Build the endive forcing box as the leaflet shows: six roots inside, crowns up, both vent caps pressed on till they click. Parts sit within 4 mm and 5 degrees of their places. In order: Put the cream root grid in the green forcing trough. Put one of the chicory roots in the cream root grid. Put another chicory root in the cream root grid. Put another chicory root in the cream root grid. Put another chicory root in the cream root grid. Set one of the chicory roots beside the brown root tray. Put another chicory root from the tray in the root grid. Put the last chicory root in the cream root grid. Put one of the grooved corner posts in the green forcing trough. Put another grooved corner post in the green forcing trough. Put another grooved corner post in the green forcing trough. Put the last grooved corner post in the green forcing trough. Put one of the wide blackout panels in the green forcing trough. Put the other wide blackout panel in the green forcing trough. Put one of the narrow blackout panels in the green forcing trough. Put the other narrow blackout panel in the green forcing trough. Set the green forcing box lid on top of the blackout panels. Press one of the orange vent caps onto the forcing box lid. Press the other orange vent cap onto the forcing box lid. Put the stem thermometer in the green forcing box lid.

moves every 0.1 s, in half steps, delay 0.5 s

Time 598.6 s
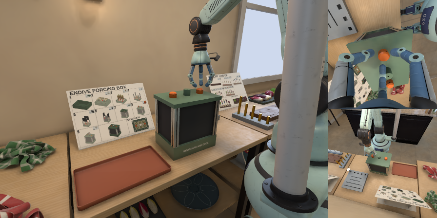C520 R546532442506599491476492403047t500469646i528516646m473516646e583436380

R554554579506508501500
R554552579506510501500
R555554576506510501500
R552556576506508501500
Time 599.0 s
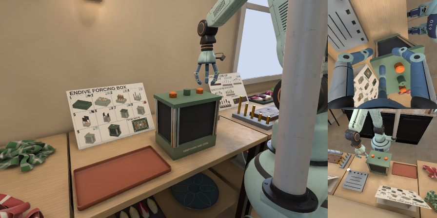C520 R558537460503600492469493405051t500467647i529517647m471517647e582441392

R552556576504508499500
R552560576504508499500
R548564571506508501500
R545568563506508501500
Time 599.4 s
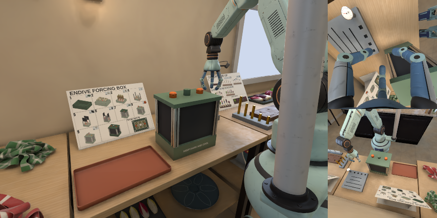C520 R570548478502600494462496408052t500466646i529517647m471517647e584449406

R535566549504508502500
R522562534503506500500
R510544517
R503524508503502500500
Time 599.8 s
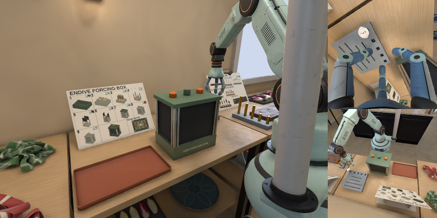C520 R581561494501600497457498410052t500466646i529517647m471517647e587460421

R500510500
R499504498502500499500
R500500500
hold
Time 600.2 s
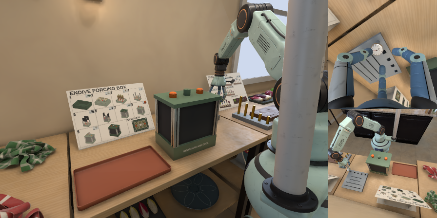C520 R588574504500600498452499412052t500466646i529517647m471517647e590470430

R500500500
R498508504
R497516510
R495524511
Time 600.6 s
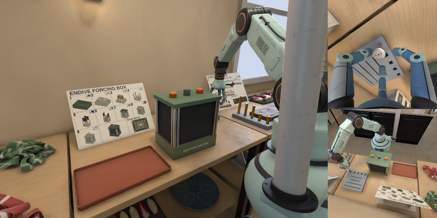C520 R588576504500600499452500412052t500466646i529517647m471517647e590470430

R497528507t500504500i495497500m504498500
R500522503
R498512501t500505500i495497500m504498500
R500506500t500504500i497498500m504498500
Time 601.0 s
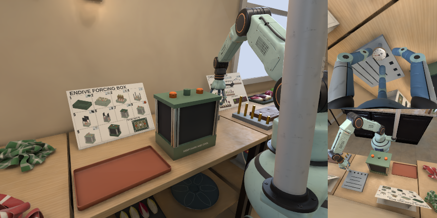C520 R588578505500600500452500412052t500466646i529517647m471517647e590472431

Rt500503499i496497498m504498499
Rt500502500i499499500m502499500
Rt500503499i495497498m504497498
Rt500507498i491495497m509494497
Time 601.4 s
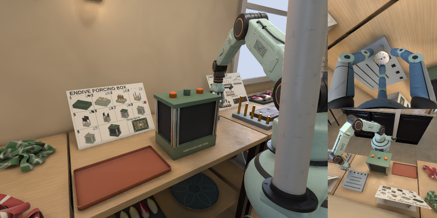C520 R588582506500600499452500412045t500469646i526515647m474515647e589474433

Rt500509497i488493495m511493495
hold
hold
R500482500t500509497m511494496
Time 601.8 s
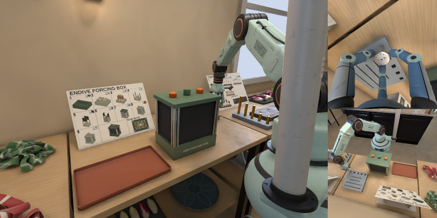C520 R588583506500600499452500412038t500473646i523513646m476514646e589475433

R500460500
R500436500
R500420500i489494495m511493495
R500412500i488494495m512493495
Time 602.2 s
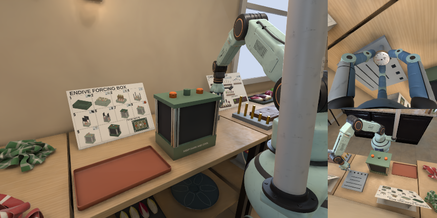C520 R588583506500600500452500412035t500474646i521512646m478513646e589475433

R498412497t500510496i488493495
R483414480
R468418462500502500500
R455426444
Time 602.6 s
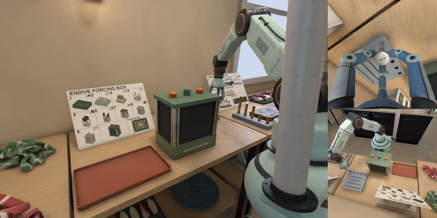C520 R588570506500600500452500412035t500474646i521512646m478513646e590469429

R447436432
R443444428
R442450426497502500500
R440452423
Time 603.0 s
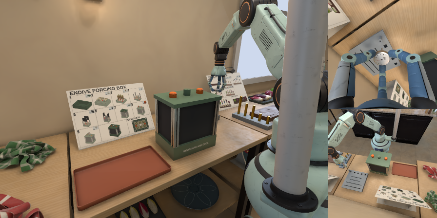C520 R584551502500600500451500413035t500474646i521512646m478513646e588459420

R439454421
R437454422
R437456422498502501500
R439456421
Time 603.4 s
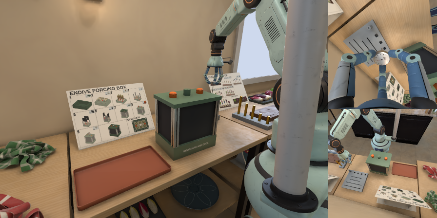C520 R572538486501600500450500413035t500474646i521512646m478513646e585448405

R439454421
R438456424
R438458424498502501500
R437460422
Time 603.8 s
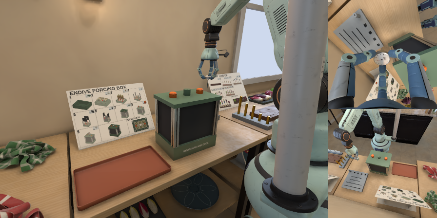C520 R559528469501600500450500414035t500474646i521512646m478513646e583440390

R437466419
R433478417
R435494419500502500500
R449516436
